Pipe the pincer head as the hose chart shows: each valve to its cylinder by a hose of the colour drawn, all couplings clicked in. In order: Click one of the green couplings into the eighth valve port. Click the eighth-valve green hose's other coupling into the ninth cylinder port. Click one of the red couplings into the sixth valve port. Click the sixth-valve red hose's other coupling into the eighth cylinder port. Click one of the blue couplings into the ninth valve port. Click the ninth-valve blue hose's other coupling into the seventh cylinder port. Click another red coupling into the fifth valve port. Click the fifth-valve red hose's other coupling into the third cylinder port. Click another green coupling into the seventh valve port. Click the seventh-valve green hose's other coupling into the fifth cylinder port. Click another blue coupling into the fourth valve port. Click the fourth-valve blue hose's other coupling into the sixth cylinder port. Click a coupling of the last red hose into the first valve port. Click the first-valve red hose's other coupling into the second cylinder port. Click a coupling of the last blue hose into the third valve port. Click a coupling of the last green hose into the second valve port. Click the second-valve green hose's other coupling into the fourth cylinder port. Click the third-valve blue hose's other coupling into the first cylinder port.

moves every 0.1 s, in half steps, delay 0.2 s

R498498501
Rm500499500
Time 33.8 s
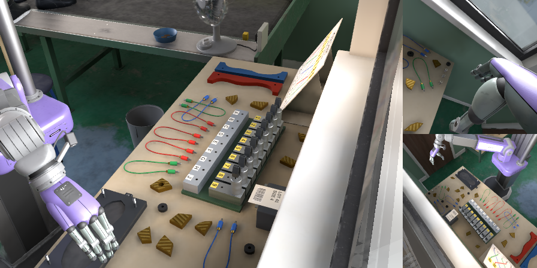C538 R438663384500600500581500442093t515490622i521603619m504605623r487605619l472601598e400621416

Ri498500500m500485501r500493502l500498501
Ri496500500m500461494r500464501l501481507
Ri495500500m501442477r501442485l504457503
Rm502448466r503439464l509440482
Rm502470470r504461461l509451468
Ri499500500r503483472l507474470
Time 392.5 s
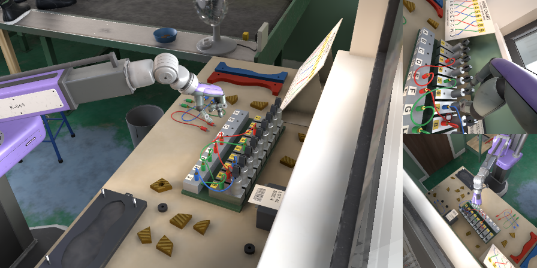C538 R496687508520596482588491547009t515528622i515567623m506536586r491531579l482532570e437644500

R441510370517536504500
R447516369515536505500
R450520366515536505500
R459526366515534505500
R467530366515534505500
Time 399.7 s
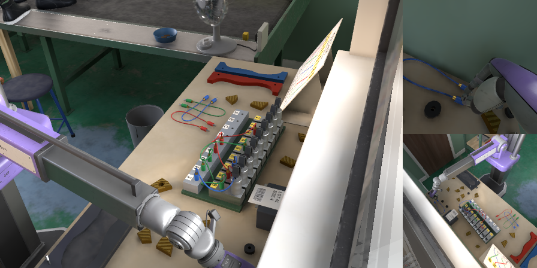C538 R515728395515598512586493450000t516539622i517553620m507535585r492531577l482532570e460680413

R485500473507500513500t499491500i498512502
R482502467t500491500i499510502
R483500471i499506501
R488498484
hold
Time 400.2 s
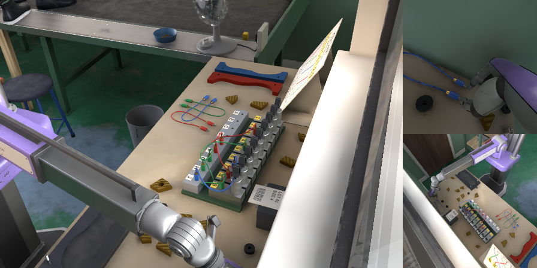C538 R511729389509598515586500450008t515529622i515567623m507536586r492532578l482532570e460679407

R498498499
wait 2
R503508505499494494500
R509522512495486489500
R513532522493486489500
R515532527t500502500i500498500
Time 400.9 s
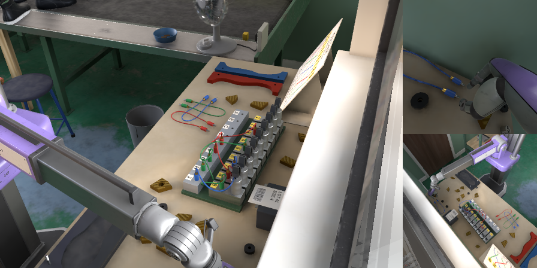C538 R512730389511598514588497452009t515528622i515567623m507536586r492532578l482532570e459681407

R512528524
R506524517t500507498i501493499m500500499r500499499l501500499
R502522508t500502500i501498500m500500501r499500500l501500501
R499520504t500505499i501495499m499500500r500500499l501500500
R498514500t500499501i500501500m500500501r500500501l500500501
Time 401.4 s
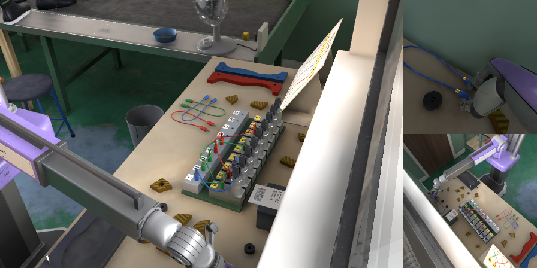C538 R515738394514598512590493456001t515533621i516562622m507536586r491531578l482532570e460689411

Ri500499500
Rt500498501i500501500r500500499
Rt500504499i500494499m500499497r500499496l501500498
Rt501512496i502486496m500498496l502499496
Rt501514496i502485496m500498496r500499496
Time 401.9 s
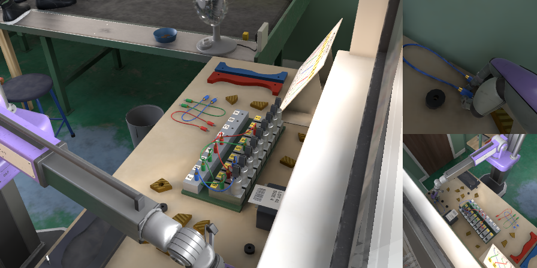C538 R514739394514598512590493456000t516535620i516563622m507536587r492531578l482532570e461689411

Rt501514496i502486496m500498496r500499496l502500496
Rm500498496r500499496l502499496
Rm500498496r500499496l501499496
Rm500499496r500499496l501499496
Rm500499496r500499496l501500497
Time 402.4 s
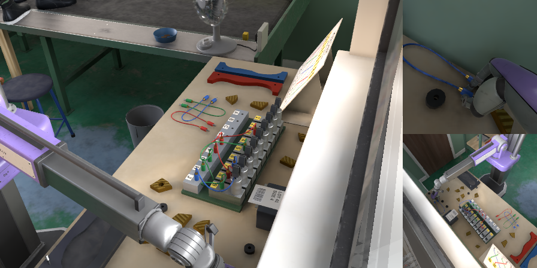C538 R514739394514598512590493456000t516537620i516560622m507533580r492530573l484531564e461689411

R500510500m500499496r500499496l501500497
R500506500m500499496r500499496
R502502500
R502498500t501512496i503485496m500500497r500500496l500501499
R500494500
R498486499
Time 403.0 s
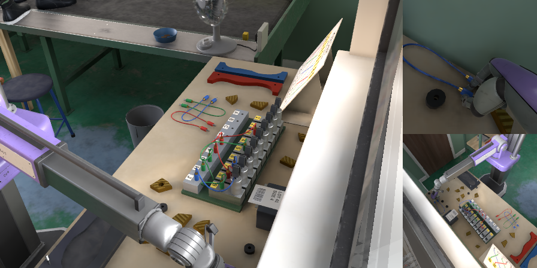C538 R515739394514598512590493456000t516537620i516561622m507531574r492528567l484530558e461689411

R498474499t501511496i500490497m500501498r500500497l500500499
R498464499t501507498i499497499m500501498
R498456500t502506498i499498499r499501498l500500501
R498452500i501496499m500500501
R498462500l501500502
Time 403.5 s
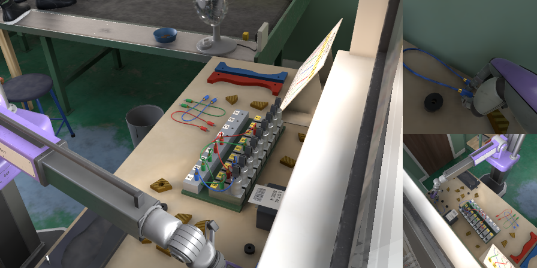C538 R515734394514598512590493456000t515536621i516561622m507532571r492528564l483531556e460683411

Ri501494499l501500502
hold
hold
Rt501506498i501493498r500500499
hold
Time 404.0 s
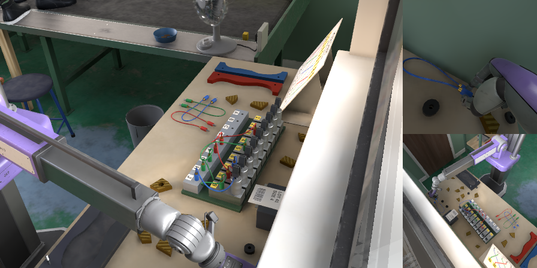C538 R515728394514598512590493456000t516536621i516561622m507532572r492529565l483531557e460680411

hold
R496484501500500492500
R492462500502498481500
R478436501502496467500
R464416502502494456500
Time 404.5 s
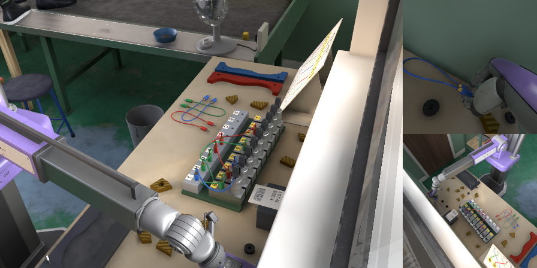C538 R515725394519597513589488457000t516536621i516561622m507532572r492529565l483531558e458679411

R444406505504494456500t501509497i501492498
R426404507505492462500t501511497i501490498m500500499r500500498l501500500
R418406511506488474500t501512496i502489497
R419404513507486486500t501513495i502486496m500500498
R429396510505484497500t501514494i502484495
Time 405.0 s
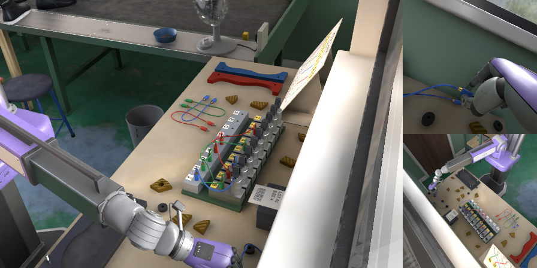C538 R501703396547586518584462462000t516537621i516561622m507532571r492529565l483530557e434671410

R443386511504484507500t502515494i502484495
R461380509501484514500
R475374506500484518500
R483372506499482521500
R489370507497482521500
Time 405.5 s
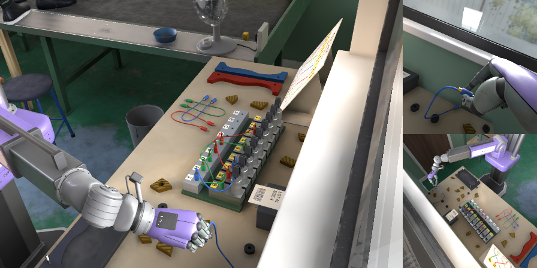C538 R489678398541588525589466471000t515537621i516561622m507532570r492529565l483530557e425645407

R490370511495484522500
R489372515495484522500
R483386524494484520500
R475406535494484518500
R477438532495488513500
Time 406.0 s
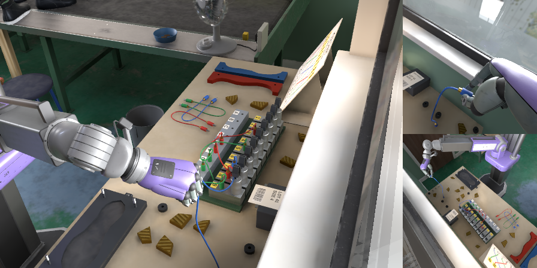C538 R485644402519595525598484486000t515537621i516560622m507532570r492529565l483530557e430611405

R488470519
hold
R498498500t502511496i502490498r500500498l500501500
Rt501507498i501494499
Rm500500501l501500501
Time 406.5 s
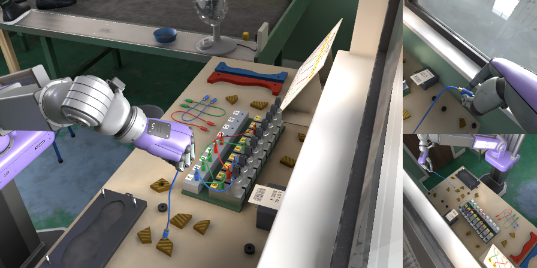C538 R482637406512596524599489492000t515537621i516561622m507532570r492529565l483530557e431603408

Rm500500502r499501500l501500502
hold
hold
hold
hold
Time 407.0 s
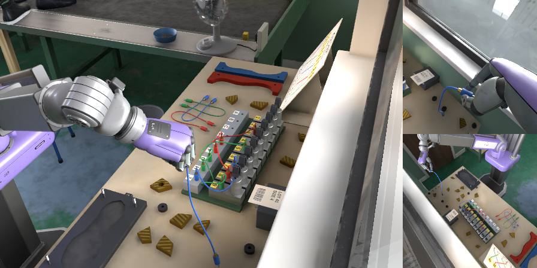C538 R482637406512596524599489492000t515536622i516561622m507532572r492529565l483531557e431603408

hold
hold
hold
hold
hold
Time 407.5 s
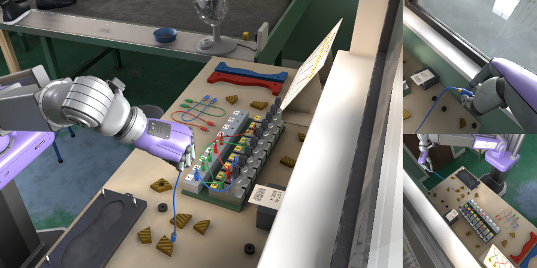C538 R482637406512596524599489492000t515536622i516561622m507532572r492530565l483531558e431603408

hold
hold
hold
hold
hold
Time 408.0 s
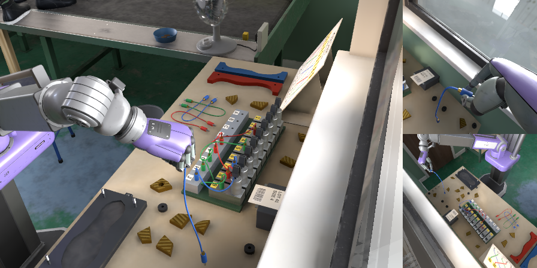C538 R482637406512596524599489492000t515536622i516561622m507532572r492530565l483531558e431603408

hold
hold
hold
hold
hold
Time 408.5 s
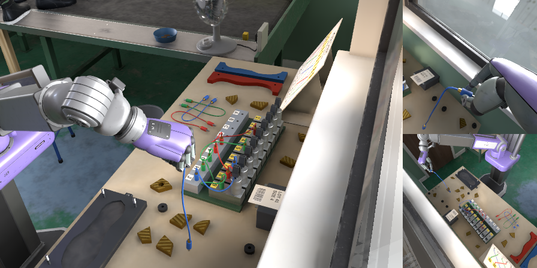C538 R482637406512596524599489492000t515536622i516561622m507532572r492530565l483531558e431603408

hold
hold
hold
hold
hold
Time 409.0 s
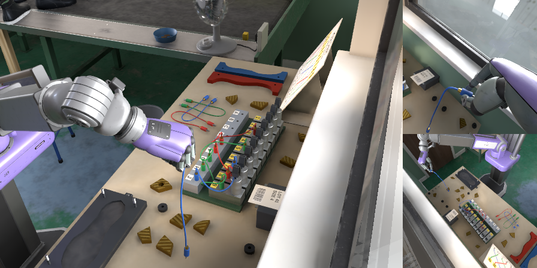C538 R482637406512596524599489492000t515536622i516561622m507532572r492530565l483531558e431603408

hold
hold
hold
hold
hold
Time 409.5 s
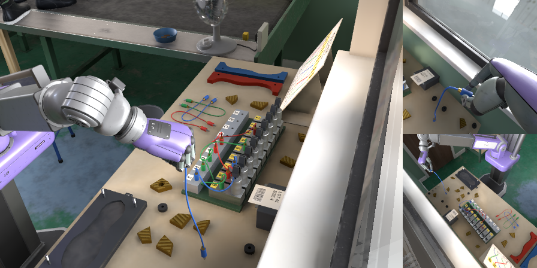C538 R482637406512596524599489492000t515536622i516561622m507532572r492530565l483531558e431603408

hold
hold
hold
hold
hold
